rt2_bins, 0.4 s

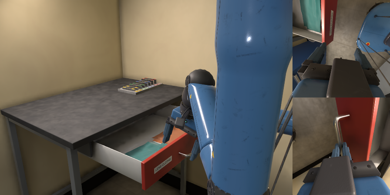R 385 -240 708, 58 0 -82, 82 0 58, 12. L 330 -5 832, 28 0 -96, -96 0 -28, 94. Base. Camera -36 597 1210, 61 -74 -29, -78 -63 -3

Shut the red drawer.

0 131 128 128 127 127 128 236 128 128 128 128 128 128 0 128 128 128
